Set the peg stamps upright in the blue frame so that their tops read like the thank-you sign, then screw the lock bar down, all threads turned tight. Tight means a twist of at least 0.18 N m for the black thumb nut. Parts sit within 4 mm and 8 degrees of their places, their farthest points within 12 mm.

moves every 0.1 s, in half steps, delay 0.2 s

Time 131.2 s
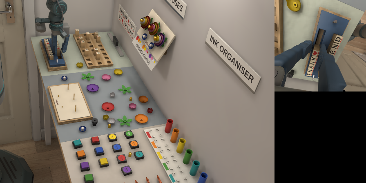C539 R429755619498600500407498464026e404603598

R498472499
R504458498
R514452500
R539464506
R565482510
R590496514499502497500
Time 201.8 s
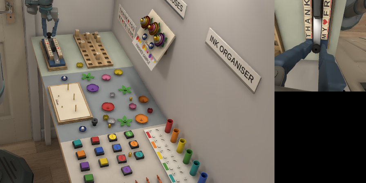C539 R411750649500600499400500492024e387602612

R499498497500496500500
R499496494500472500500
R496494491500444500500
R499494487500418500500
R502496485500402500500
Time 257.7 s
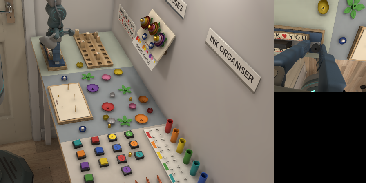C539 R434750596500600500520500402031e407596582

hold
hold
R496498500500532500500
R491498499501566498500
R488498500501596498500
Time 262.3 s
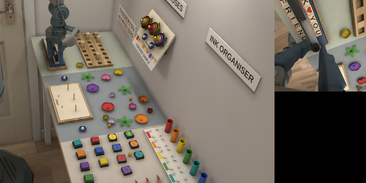C539 R437750598500600500598500479031e408597583

R491498514500384500500
R489498510500384500500
R487498509500384500500
R484496507500384500500
R483496504500384500500
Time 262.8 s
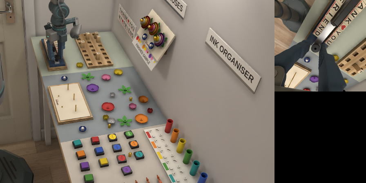C539 R436750602500600500567500574031e407597585

R484498499500384500500
R484498495500384500500
R485498493500384500500
R486498491500384500500
R488498490500384500500
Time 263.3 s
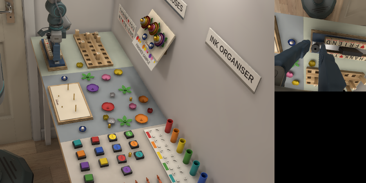C539 R432750602500600500469500595031e405596586

R490498486500384500500
R493498484500384500500
R496498483499384502500
R498498485499384502500
R501498487498384499500
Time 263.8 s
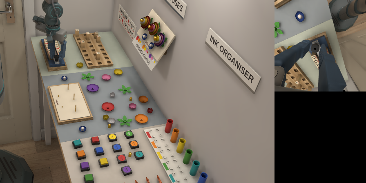C539 R430750600501600500402500521031e405595585

R504498486498384499500
R507498488500384500500
R512498489500384500500
R511498493498390499500
R509500496498400499500
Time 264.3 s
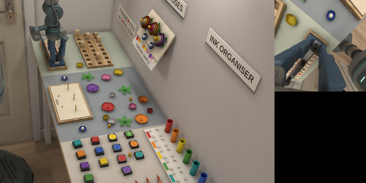C539 R431750596500600500433500426031e406595582

R507502500500422500500
R504502500500448500500
R502500501500472500469
R499498502498488499500
hold
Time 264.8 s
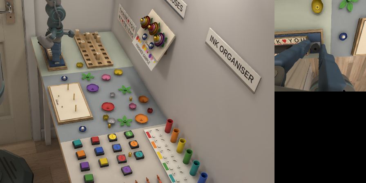C539 R434751595500600500505500400031e407596582

hold
hold
R498498499
R496498500503518499500
R493498500503548499500
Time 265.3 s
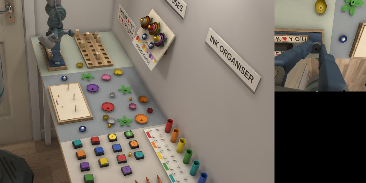C539 R434751596500600499510499401024e407596582

R490498501502578501500
R486498503502602501500
R487498506502616501500
R487498509502620501500
R489498510502620501500
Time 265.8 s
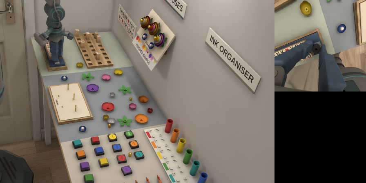C539 R432751596500600500460500408024e407596583

R491498511503620499500
R494498510503622499500
R497498512503622499500
R500498512502620501500
R501498510500620500500
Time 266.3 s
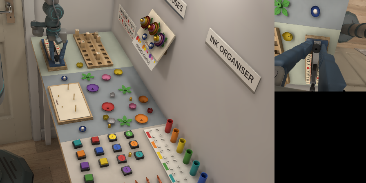C539 R431751599500600500400500492024e406596584

R504498509501620498500
R505498508501620498500
R506498506501622498500
R508498503501622498500
R509498501500622500500
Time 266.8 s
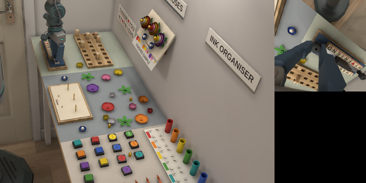C539 R432751601500600500446500584024e406597586

R508498498500620500500
R508498495501620498500
R507498493501622498500
R505498492500622500500
R503498488500620500500
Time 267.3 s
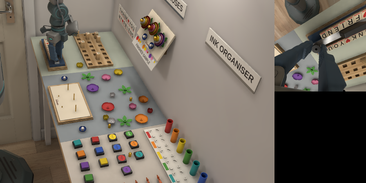C539 R435751601500600500550500587024e407597585

R500498488500612500500
R499498490500596500500
R498498492500568500500
R497498493498534499500
hold
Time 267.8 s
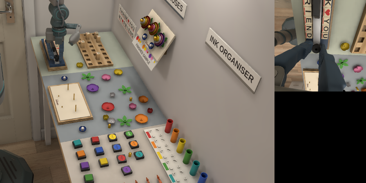C539 R436751599500600501600500505024e408597583

hold
hold
R497498498500514500500
R496498495500528500500
R496498495502534501500
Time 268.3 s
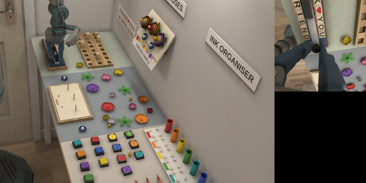C539 R437751599501600500599499490024e408597583

R496498495502532501500
R496498495499524502500
R497498498499516502500
R498498499500508500500
hold
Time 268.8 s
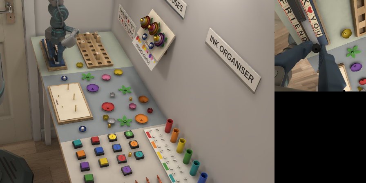C539 R436751598500600500594500466024e408597583

R498498499
hold
R498498499500504500500
R497498498500526500500
R496498495500550500500
R494498494500562500500
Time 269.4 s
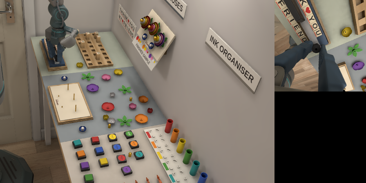C539 R436751598500600500593500462024e408597583

R493498493500560500500
R493498496500546500500
R495498497500530500510
R498498499500514500509
hold
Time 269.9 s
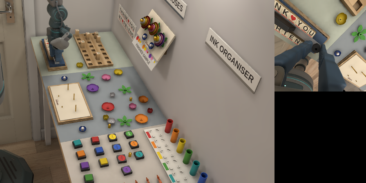C539 R435751596500600500567500426025e408597582

hold
hold
hold
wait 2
R498488499
R499476497
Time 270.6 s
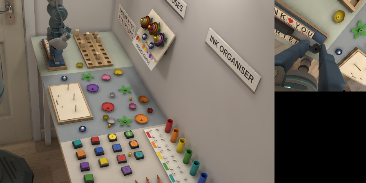C539 R435751596500600500562500422034e408597582

R499456497
R496436495500500500540
R485418490500502500540
R470410484500502500540
R452414475500500500540
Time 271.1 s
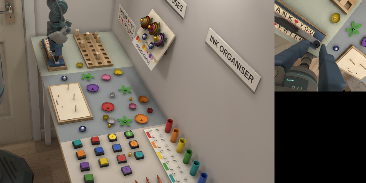C539 R435741596500600500562500422034e402591579

R439426466499500502530
R439442466499500502500
R447454471
R463468479
R477480488
